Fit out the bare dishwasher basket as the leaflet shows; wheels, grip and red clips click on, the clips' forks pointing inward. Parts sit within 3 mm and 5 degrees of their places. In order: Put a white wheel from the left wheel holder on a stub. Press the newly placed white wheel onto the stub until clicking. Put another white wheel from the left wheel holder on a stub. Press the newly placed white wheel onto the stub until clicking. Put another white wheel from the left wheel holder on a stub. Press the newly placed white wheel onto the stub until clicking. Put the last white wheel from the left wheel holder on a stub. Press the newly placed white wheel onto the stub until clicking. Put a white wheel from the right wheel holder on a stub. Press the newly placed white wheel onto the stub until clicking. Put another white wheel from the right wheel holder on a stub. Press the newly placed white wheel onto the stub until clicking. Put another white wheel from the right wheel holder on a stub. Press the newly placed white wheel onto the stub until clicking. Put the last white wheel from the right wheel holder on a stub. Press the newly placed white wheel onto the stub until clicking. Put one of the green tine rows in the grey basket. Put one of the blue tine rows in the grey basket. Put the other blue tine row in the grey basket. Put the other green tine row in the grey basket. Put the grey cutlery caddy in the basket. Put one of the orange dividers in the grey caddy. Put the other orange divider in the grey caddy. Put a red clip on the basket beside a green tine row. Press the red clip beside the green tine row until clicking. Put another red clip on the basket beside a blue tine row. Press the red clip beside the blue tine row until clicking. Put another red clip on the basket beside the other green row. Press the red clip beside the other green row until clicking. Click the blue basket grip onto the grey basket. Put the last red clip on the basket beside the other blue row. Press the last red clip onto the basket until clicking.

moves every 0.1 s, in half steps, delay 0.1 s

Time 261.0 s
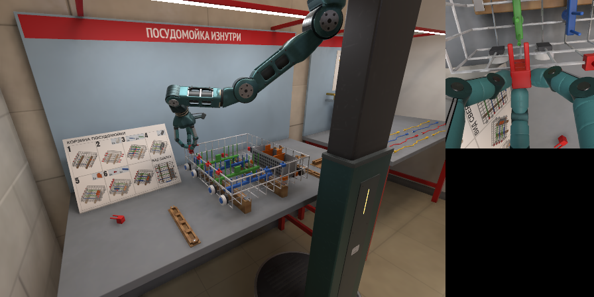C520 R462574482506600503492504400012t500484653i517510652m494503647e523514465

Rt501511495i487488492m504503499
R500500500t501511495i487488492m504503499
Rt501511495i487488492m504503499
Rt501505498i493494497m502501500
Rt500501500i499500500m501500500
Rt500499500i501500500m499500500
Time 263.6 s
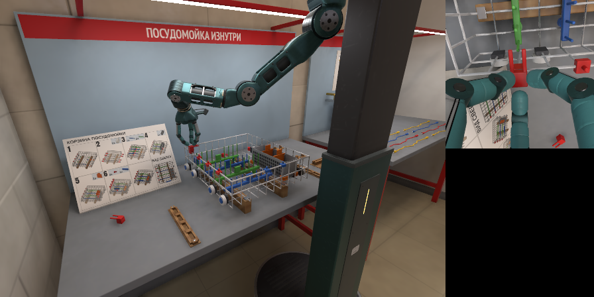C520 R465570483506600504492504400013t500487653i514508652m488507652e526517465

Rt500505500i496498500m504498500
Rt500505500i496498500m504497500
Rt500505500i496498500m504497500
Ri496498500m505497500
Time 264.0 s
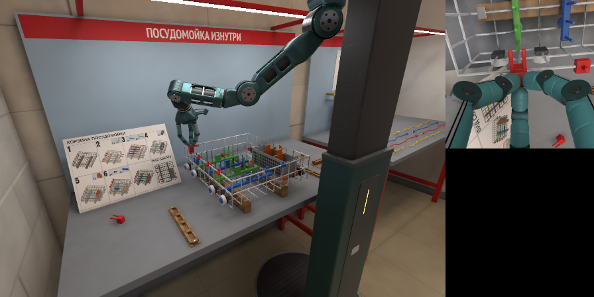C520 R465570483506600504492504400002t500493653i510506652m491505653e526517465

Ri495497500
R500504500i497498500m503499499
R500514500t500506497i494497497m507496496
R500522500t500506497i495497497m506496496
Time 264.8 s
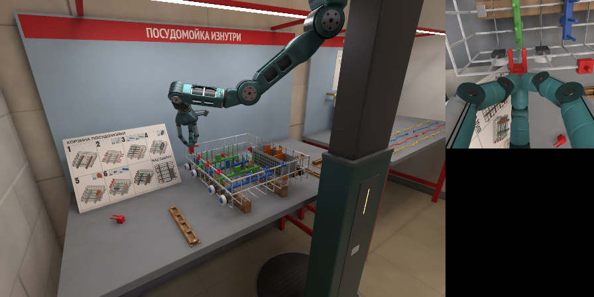C520 R465571483505600504492505400000t500493653i507504653m494504653e525516465

hold
hold
R503542500
R503546500
hold
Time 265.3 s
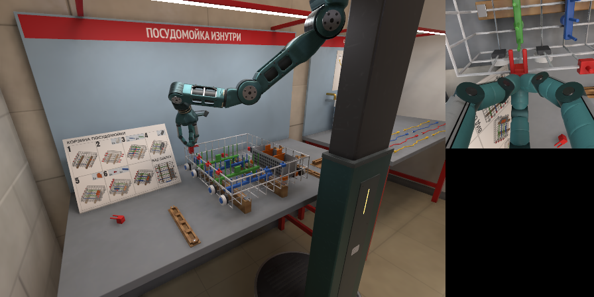C520 R465571483504600505492505400000t500494653i506504652m494503652e525516465

hold
R503526500
R503504502t500513494
R504470508498500496500t500504496i495497495m507496495
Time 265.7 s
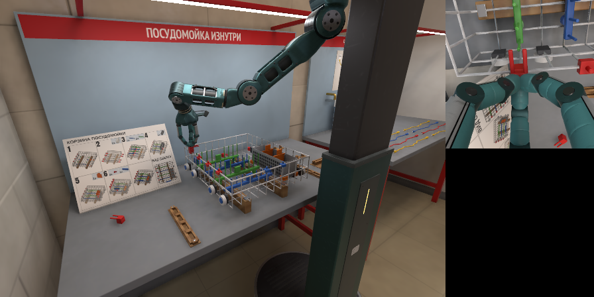C520 R465571483505600504492504400000t500494653i506504652m494504652e526517465

R504436518500502500500t500487499i509505499m491505499
R511418538500504503500t500476500i520511501m480512500
R518422559501504506500t500477501i520511502m479512501
R517434573499504504500
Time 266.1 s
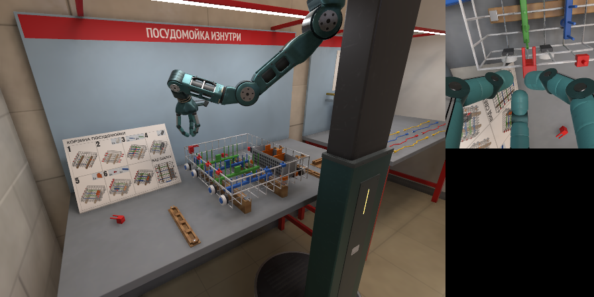C520 R466557490503600504490504401033t500474653i521512652m480512652e526517469

R511446578500506503500i507504500
R507458570500506503500
R508468556
R507480530
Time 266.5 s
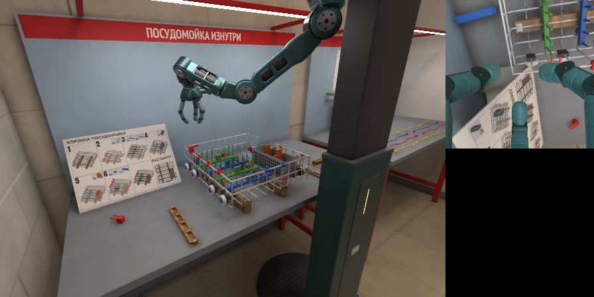C520 R468547505501600503486504401047t500469653i528516653m472516653e525516476

R506490509502500501500
hold
hold
hold
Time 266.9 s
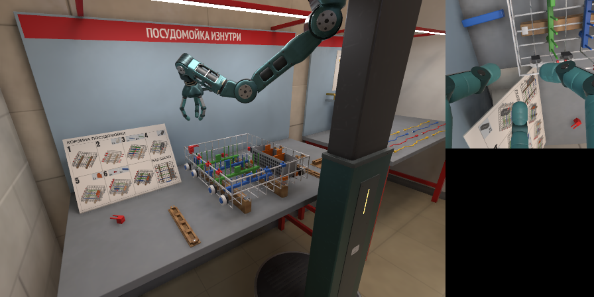C520 R469546506501600504486504401047t500469653i528516652m472516653e526516477

R497502500
hold
B499500501
B490500510
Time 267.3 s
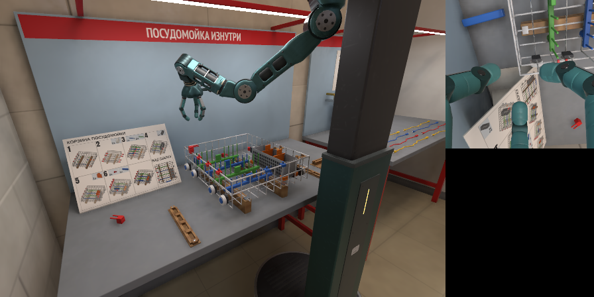C520 R469546506501600504486504401047t500469653i528516652m472516653e525516477

B476499524
B464499536
R505496484 B463499536
B473499526
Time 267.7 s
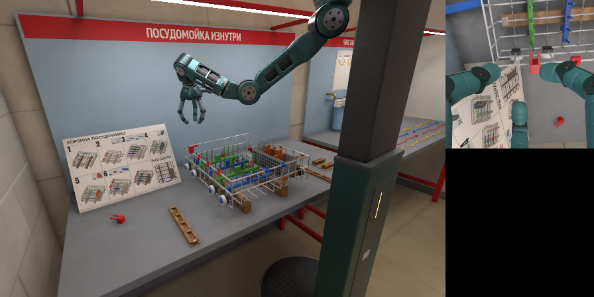C520 R471546484501600504495504400047t500469653i528516652m472516653e530516460

B492500514
R495504520 B513500509
B531500515
B540501523
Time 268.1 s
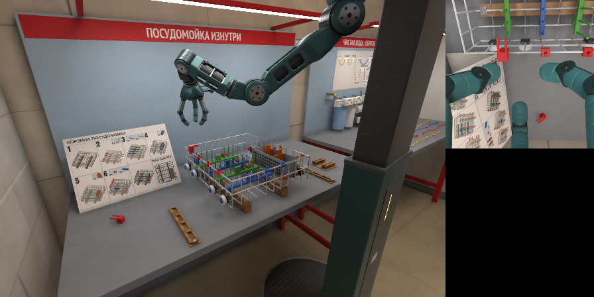C520 R469545479500600505499505400047t500469653i528516652m472516653e527516459

R489508509 B539501525
B527500517
R509494483 B510500503
B500500485
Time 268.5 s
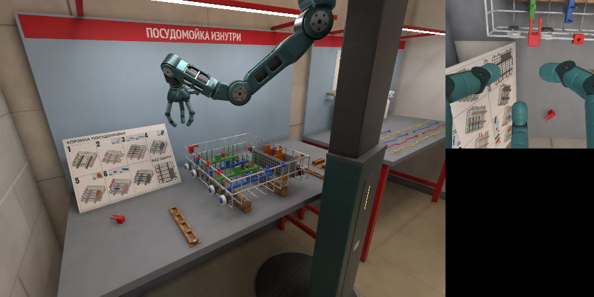C520 R457547484501600504504504400047t500469653i528516652m472516653e519516464

B498500466
B499500451
R494504514 B500500449
B500500458
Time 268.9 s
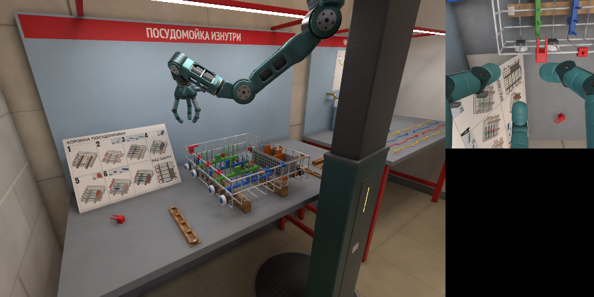C520 R464546499500600504492504400047t500469653i528516652m472516653e522516473

B500500477
R502498491
hold
hold
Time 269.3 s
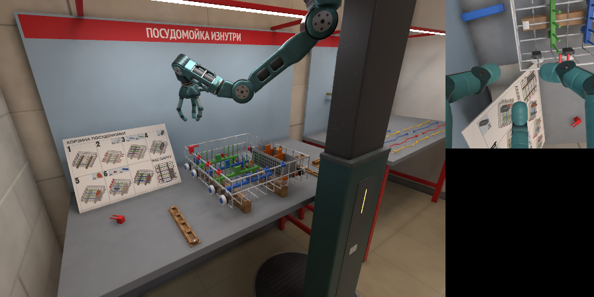C520 R466546504501600504488504401047t500469653i528516652m472516653e523516476

hold
hold
hold
hold
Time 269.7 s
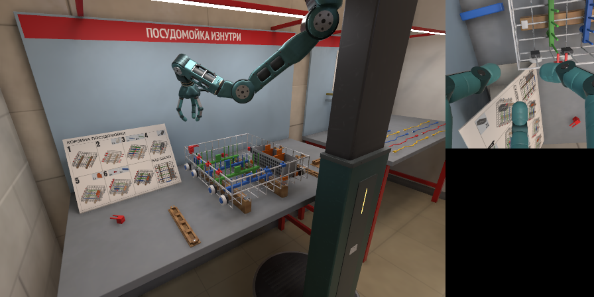C520 R466547505501600504488504401047t500469653i528516652m472516653e523516476

hold
R502500497
R500512500e500512500
R499528502e500528500
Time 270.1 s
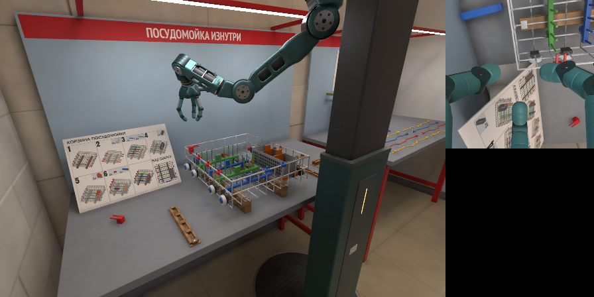C520 R466547504501600504488504401047t500469653i528516652m472516653e523517476

R499544502e500542500
R499552502e503546500
R500550500e503546500
R501548498e503544500
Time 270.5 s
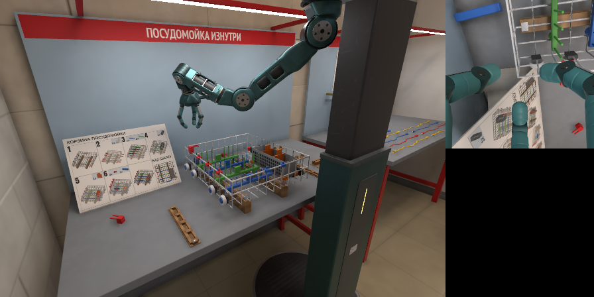C520 R466558504501600504488504401047t500469653i528516652m472516653e523526476

R500540500e500542500
R502542501e500542500
R502540501e500542500
R500534500e497540500
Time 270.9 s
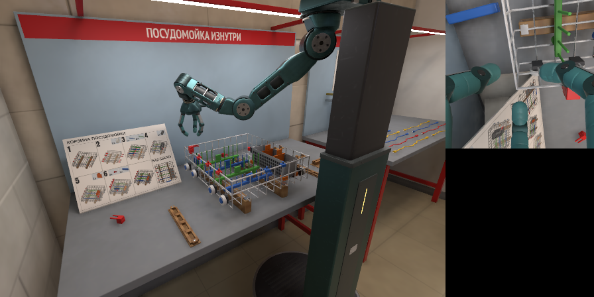C520 R466567504501600504488504401047t500469653i528516652m472516653e524535476

R500518500e494528501
hold
hold
hold
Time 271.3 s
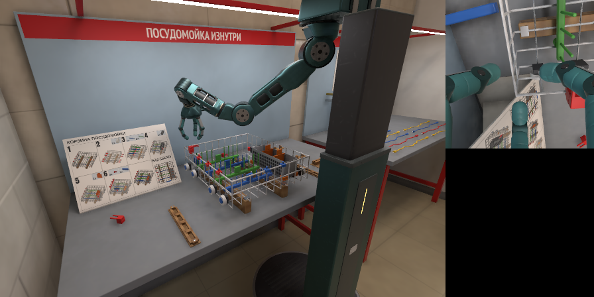C520 R466569504501600504488504401047t500469653i528516652m472516653e523538476

hold
R502502504
R511506531500502500500
R520510562500506503500
R530514585502508504500
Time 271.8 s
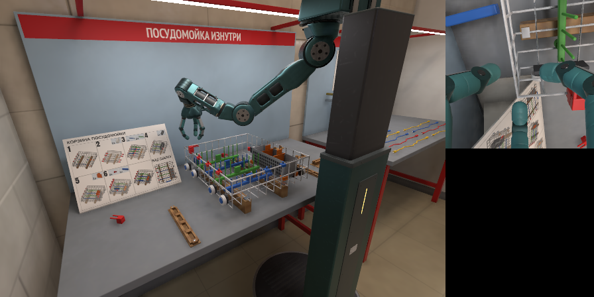C520 R467570508501600504487504401047t500469653i528516652m472516653e525540479

R537518592502510504500
R541526591500510503500
R542532586502508504500
R547540580503508502500
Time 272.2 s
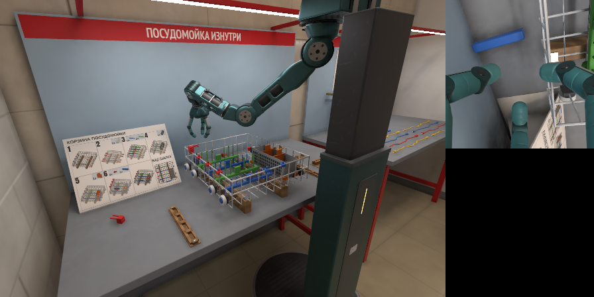C520 R475574527498600504480504402047t500469653i528516652m472516653e531543488

R549548577502510504500
R552554569502510504500
R555560563502510504500
R557562557503508505500
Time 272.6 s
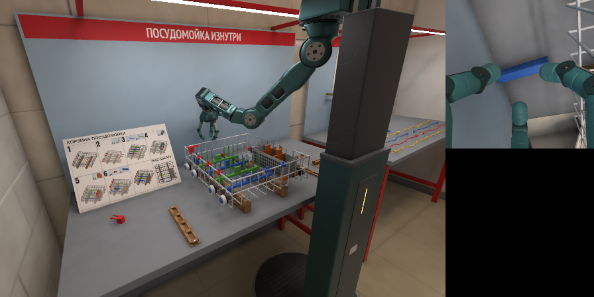C520 R485584543496600506474505404047t500469653i528516652m472516653e540549494

R558566553505508504500
R557568550505508504500
R556568549502508504500
R547558544502508504500
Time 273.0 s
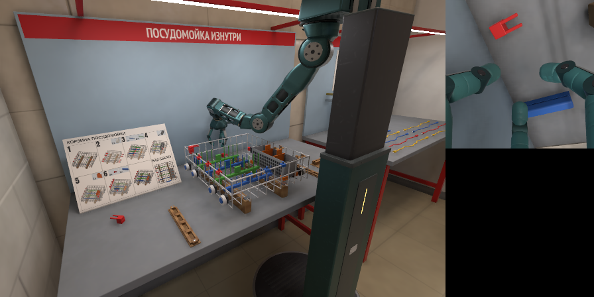C520 R497598554494599508468506405047t500469653i528516652m472516653e549554496

R536546536
R521526519
hold
hold
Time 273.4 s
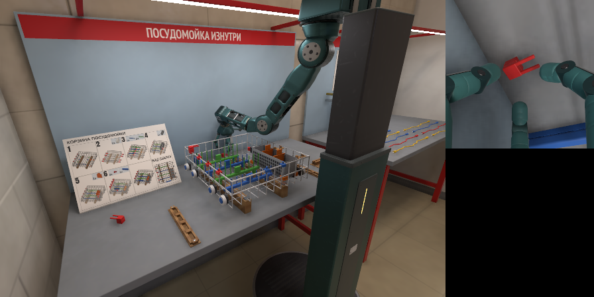C520 R504607560492599509465506406047t500469653i528516652m472516653e553556497

hold
R500520500500502500500
R500540500500504500500
R500544500
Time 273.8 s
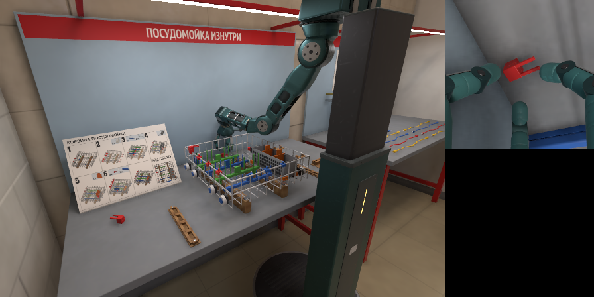C520 R504609560492599509464506407047t500469653i528516652m472516653e553556496

R498536499
R498528499
R500522500
hold
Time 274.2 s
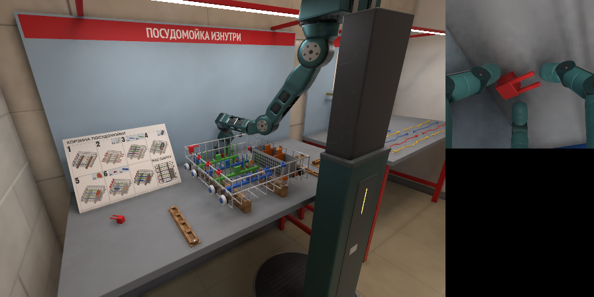C520 R503617560493599509464506407047t500469653i528516652m472516653e552556497

R502504501
Rt500504500i498499500m503498500
Rt500509500i493496501m508496500
R500502500t500513500i490494501m511494500
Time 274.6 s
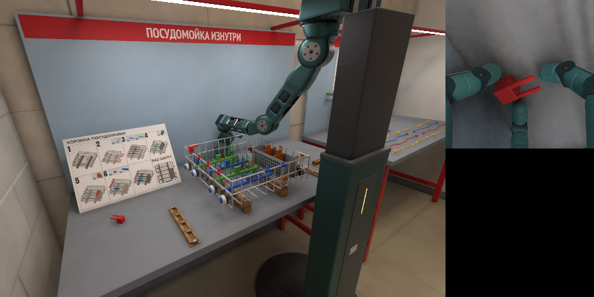C520 R504617560493599509464506407042t500472653i526515652m475515653e552556497

Rt500506500i490494501m510494500
Rt500506500i495497500m505497500
Rt500503499i498499499m502499499
Rt500507497i494496496m506496496
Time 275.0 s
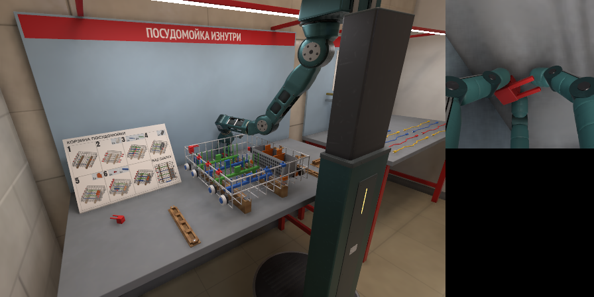C520 R503617560493599509464506407024t500481653i518510653m483510653e552556497

Rt500510496i489494494m512493494
Rt500508497i491495496m510494495
R500494500i495498498
R501490498t500508496m510494495
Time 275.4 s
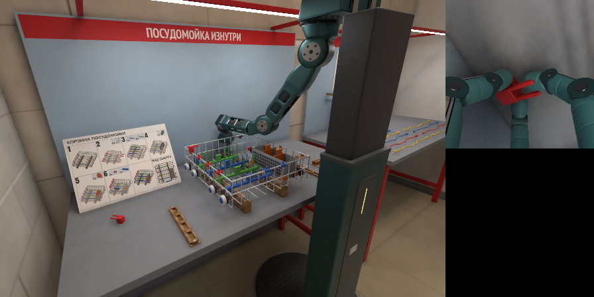C520 R503617560492599510464506407017t500482652i511506649m484509652e552556497

R500484500i501501501
R500480500m509494495
R500476500
R500478500i499500500m509493496
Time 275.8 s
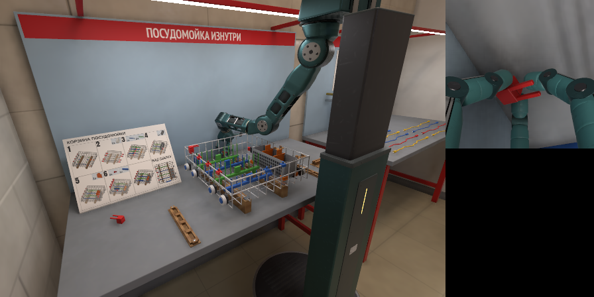C520 R503613560492599510464506407017t500482652i512507650m484509652e552556496

R500486500i499500500m509493496
Ri499500500m509493496
Ri499501500m509493495
Ri499501500m509493495
R498494499500498500500i499501500m509492495
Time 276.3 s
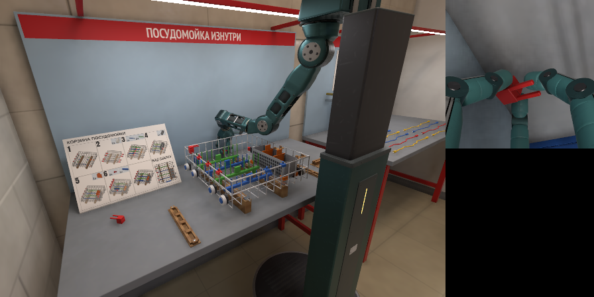C520 R503611560493599509464506407017t500482652i512507650m484509652e552556496

R487470485502488501500i500501500m509492495
R473444469502476501500t499508497i500501500m509492495
R465424457500468503500i496498497m509493495
R463416453500464503500m509493495
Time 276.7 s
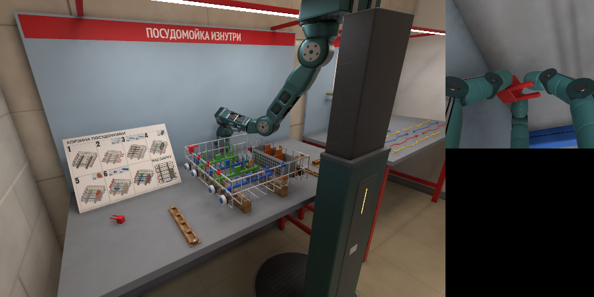C520 R500603556491599509475507404017t500482652i512507650m484509652e553557494

R464416449500464503500t499509496i495497497m510492494
R465420447500464503500t499510495i496498498m511492493
R466424440501462506500t499511495i496498498m512491493
R471430434501462506500t499511495m512491494
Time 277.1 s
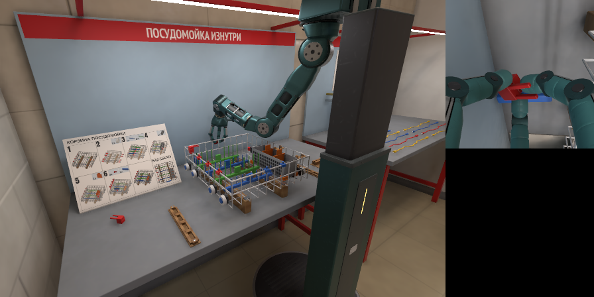C520 R492586545486599507500507400013t500482652i507504647m484509651e551557490

R477438426500462503500t499511495m511491494
R479446420500462503500t499511495i499500500m511491494
R482458412501464506500t499511495m511491494
R484468406501464506500t499511495m511491494
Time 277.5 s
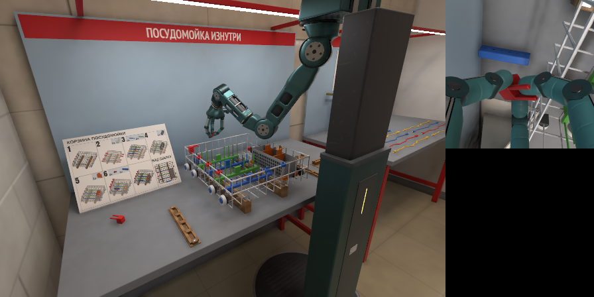C520 R487573529482598504528509404013t500482652i506504647m484509652e550558485

R487478403499462504500t499511495m511491493
R489484400499462502500t499511495m511491494
R489490397499464502500t499511495i499500499m511491494
R489496395499464504500t499511495i499500499m511491494
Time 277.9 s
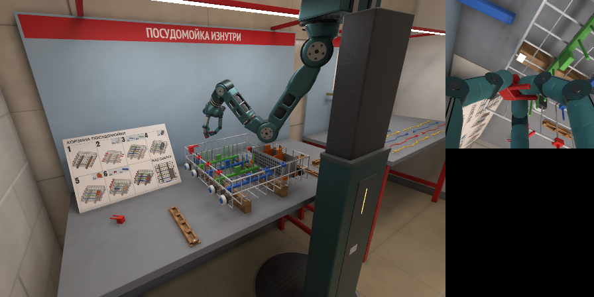C520 R484569508479598499552511415013t500482652i507504647m484509652e551560478

R489502395499462504500t499511495i499500499m511491494
R489506395498462503500t499511495m511491494
R486512395498464503500t499511495m511491494
R485514396498464503500t499511495m511491494
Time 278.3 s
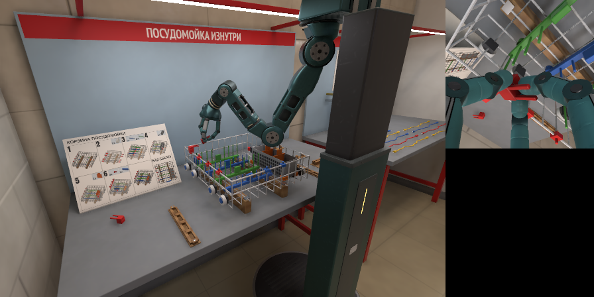C520 R482569485477597493573512432013t500482652i506504647m484509652e554562471

R485518409498468503500t499511495m511491494
R487516429498474503500t499511495m511491494
R494510459498486503500t499511495m511492494
Rt499511495m511492494
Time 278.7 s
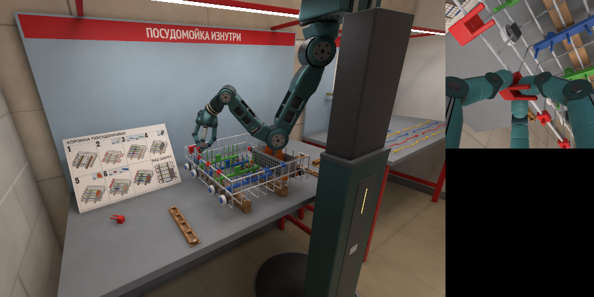C520 R479573467478597487585513449013t500482652i506504647m484509652e556563466

Rt499511495i499500499m511492494
R500500503500500500500t499511495i499500499m511492494
R500496500t499511495i499500499m511492494
R500472500t499511495i499501500m511492494
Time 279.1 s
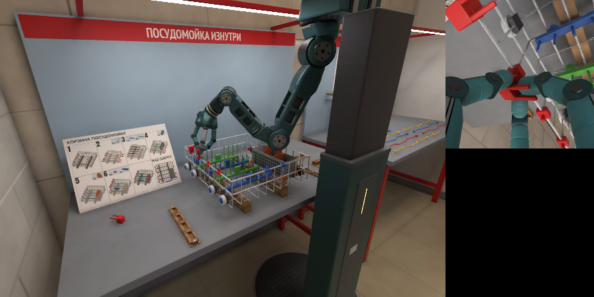C520 R479573467477596487585513449012t500482652i506504646m484509652e556563466

R500448500t499511495i499501500m510492494
R499440502t499511495i499501500m510492494
R500448500t499511495i498500499m511492494
R502468501t499511495i498501499m511491494
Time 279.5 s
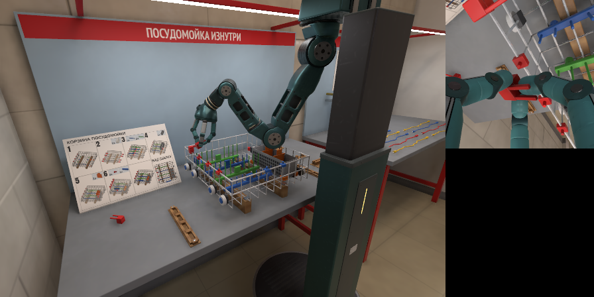C520 R479563467477596487585513449013t500483652i507504647m484509651e549560466

Rt499511495i498501499m511492494
Rt499511495i498501500m510492495
R500500500t499511495i499501500m510492495
Rt499511495i498501500m511492495
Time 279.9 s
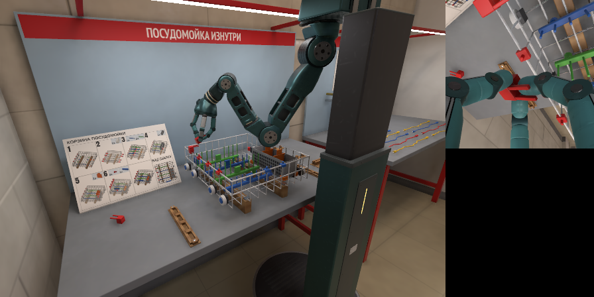C520 R479560467477596487585513449013t500483652i506504647m484509652e548559466

R500490500t499511495i498501499m512491494e500490500
R500476500t499510495i498501499m512491493e500476500
R500460500t499510495i498501499m511491494e497462500
R500450500t499511495i498501499m511492494e493454499
